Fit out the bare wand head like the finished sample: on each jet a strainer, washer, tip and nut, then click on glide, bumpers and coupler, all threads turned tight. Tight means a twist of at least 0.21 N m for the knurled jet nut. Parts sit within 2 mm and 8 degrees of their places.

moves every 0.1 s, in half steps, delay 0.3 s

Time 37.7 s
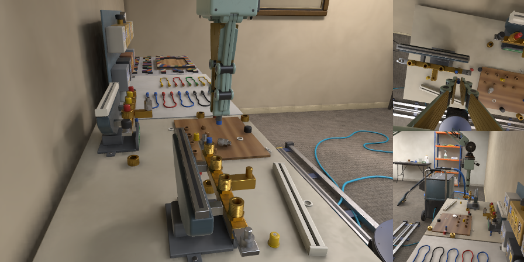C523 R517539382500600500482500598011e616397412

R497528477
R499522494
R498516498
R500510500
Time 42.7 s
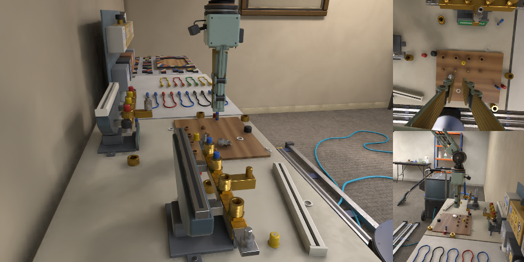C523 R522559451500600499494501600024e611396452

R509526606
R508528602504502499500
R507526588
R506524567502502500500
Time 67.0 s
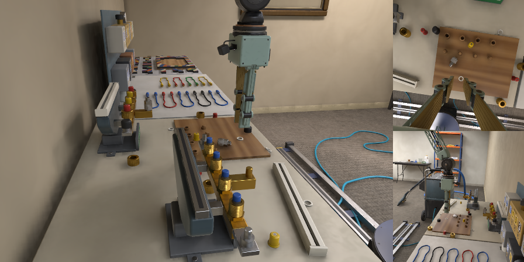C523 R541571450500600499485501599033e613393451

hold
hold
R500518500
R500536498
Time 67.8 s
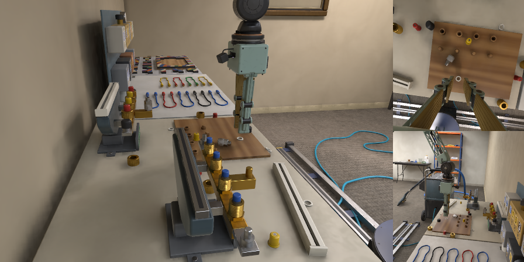C523 R542578452501600500485500599033e610397452

hold
hold
R500502500500500500484
hold
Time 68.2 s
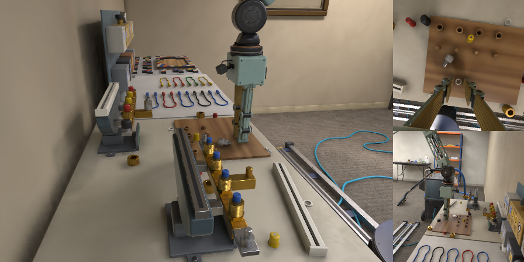C523 R542584451501600500485500599033e607402452

hold
hold
hold
hold
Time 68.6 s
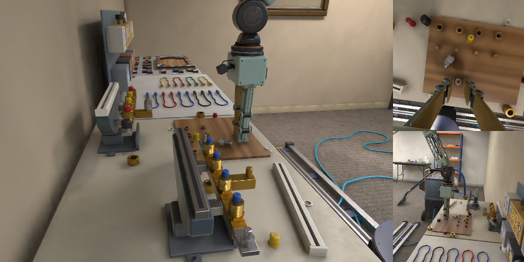C523 R542584452500600500485500599024e607402452

R499490496
R494470489
R486450468
R476442443
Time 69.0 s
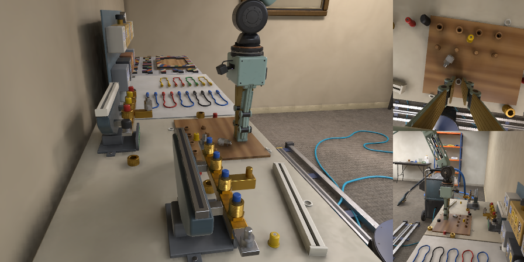C523 R542584451500600500485500599019e607402452

R468446421
R462448410
R459448405
R460450403
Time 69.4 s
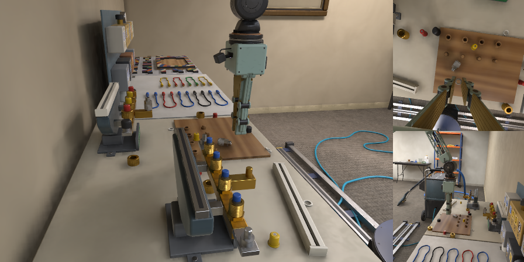C523 R538574443500600500485500599019e610397448

R460452403
R460452403
R459452405
R461452406
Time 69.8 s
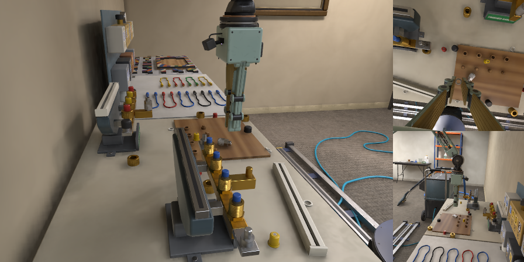C523 R530563423501600501485500599019e612396436

R460454403
R460454403
R461462407
R466472415
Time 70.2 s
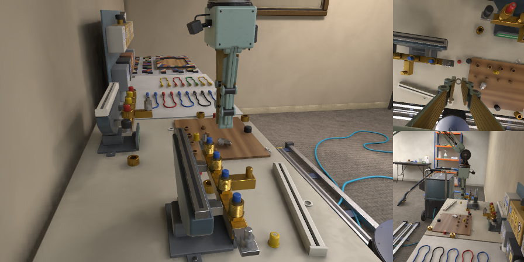C523 R522553404501600501485499599019e613397424

R471490434
R482510459
R492520482
R497518495
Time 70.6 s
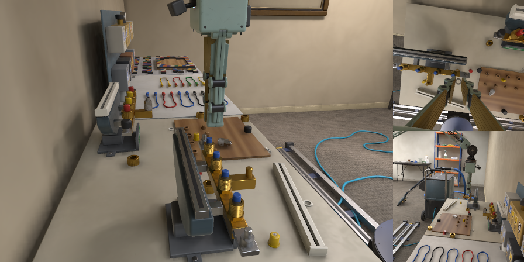C523 R514545385501600501485499599019e612402414

R498512500
R500510502
hold
R500502500
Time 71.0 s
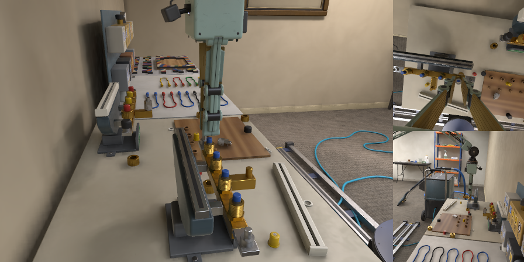C523 R512548381501600500485500599019e611407411

hold
hold
hold
R502502500
R504504501
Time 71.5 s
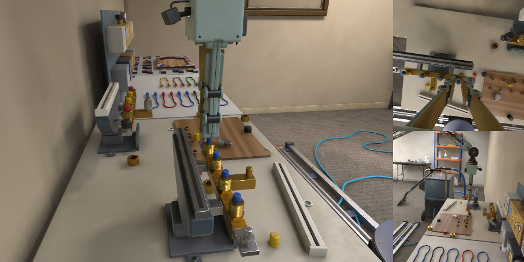C523 R512549381500600500485500599019e611407411

R504508501
R502510500
R500512500
R500510500
R500510500
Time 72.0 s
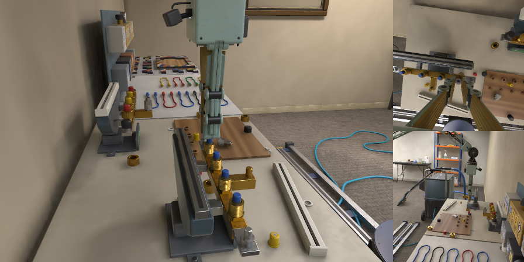C523 R513550381500600500485500599019e611407411

R500512500
R500512500
R500510500
hold
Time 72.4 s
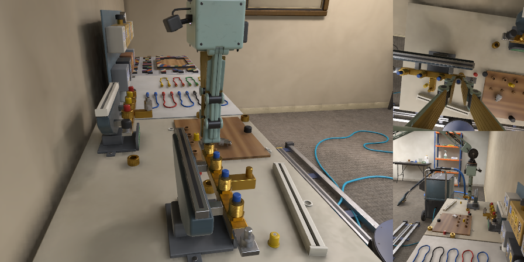C523 R513552381500600500485500599019e610408411

hold
R500500500500500500508
hold
hold
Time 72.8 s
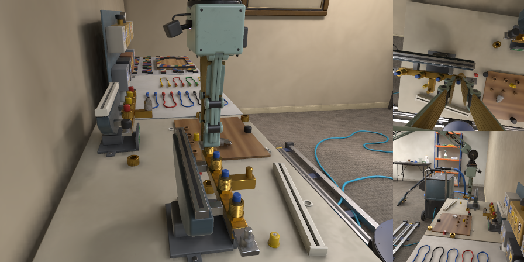C523 R513554381500600500485500599019e610409411

hold
R500498502
R498482510
R492468525
R482470555
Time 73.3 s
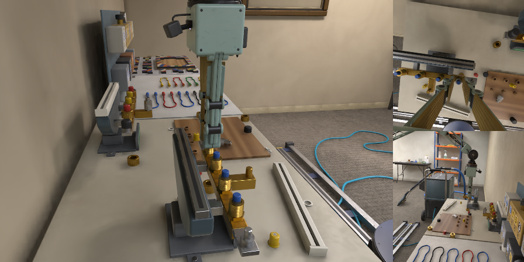C523 R513554381500600500485500599028e610409411

R471490586
R465508603
R466512609
R466514609
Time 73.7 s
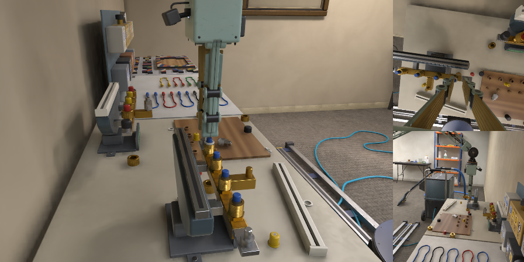C523 R511549387500600500485500599028e610406414

R463516611
R463516611
R464516609
R466516607
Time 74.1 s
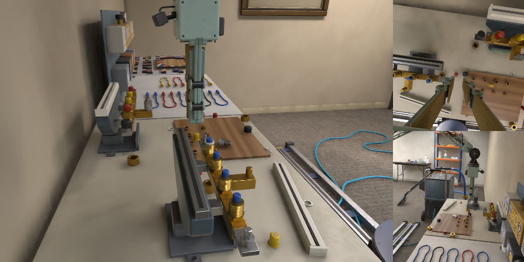C523 R504551409501600499485501599028e605410427

R464514607
R466516609
R465518611
R466518609
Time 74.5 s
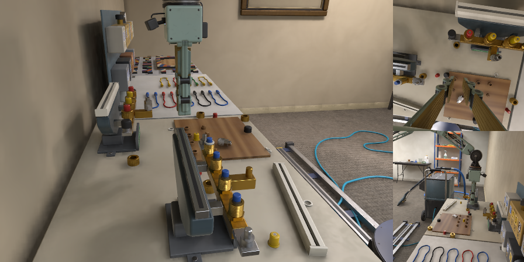C523 R497554432501600499485501599028e601416441

R464522607
R465532603
R469544596
R477558567
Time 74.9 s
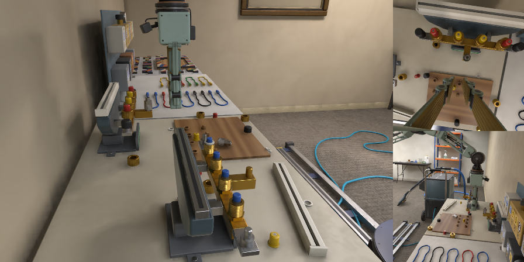C523 R490558454501600499485501599028e596425454

R488560538
R495548513
R500532502
R498516498
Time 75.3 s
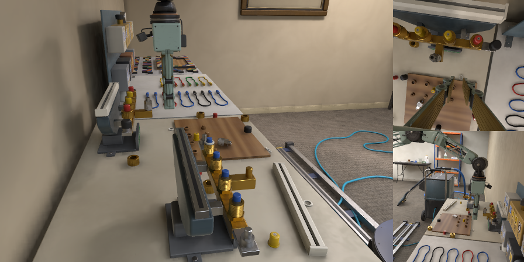C523 R484566474502600499485502599028e592440466

R498510498
R500506500
hold
hold
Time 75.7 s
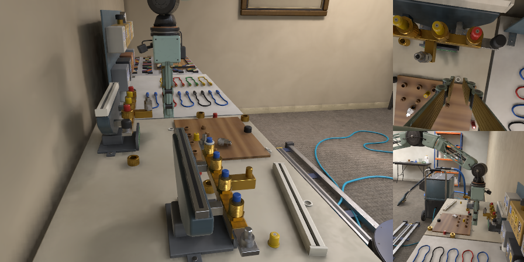C523 R483574475501600499485501599028e591444466

R500520498
R500540498
R498556500
R498550500
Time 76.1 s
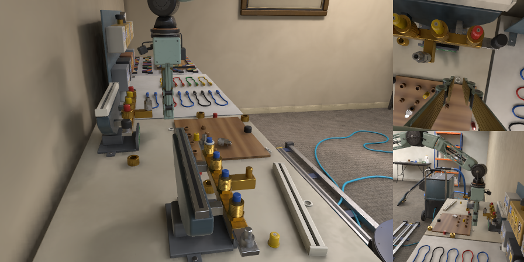C523 R483574475500600500485500599028e591444466

R500534500
R500520500
R500506500
hold
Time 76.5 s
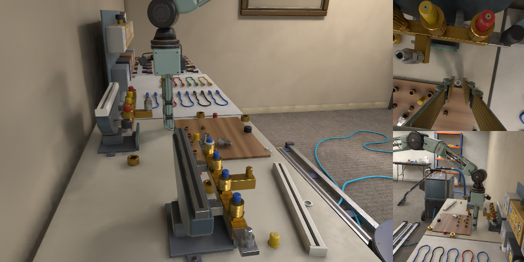C523 R483584475501600500485500599028e590451466

hold
R500502500500500500489
hold
hold
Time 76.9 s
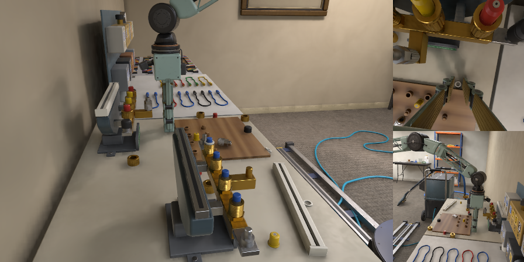C523 R483586475500600500485500599028e589452466

hold
hold
hold
R500498498
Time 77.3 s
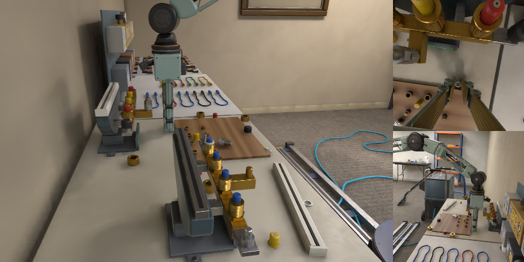C523 R483586475500600500485500599020e589452466

R502480492
R504460480
R512444454
R520444429
R526444409
R527444404
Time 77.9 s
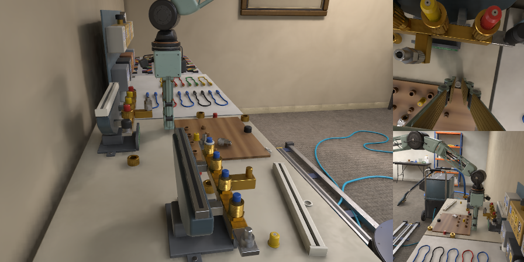C523 R483582473500600500485500599019e590448465

R528448402
R528450402
R526450399
R526450399498500498500
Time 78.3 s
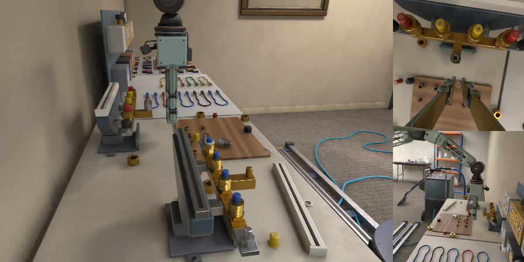C523 R488571456499600500485499599019e594433455

R526450399
R528450402
R526452401
R528450402
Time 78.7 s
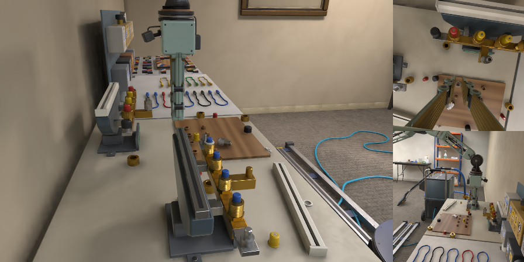C523 R493560436499600501485499599019e598421442

R528450400
R528450400
R526452401
R526452401
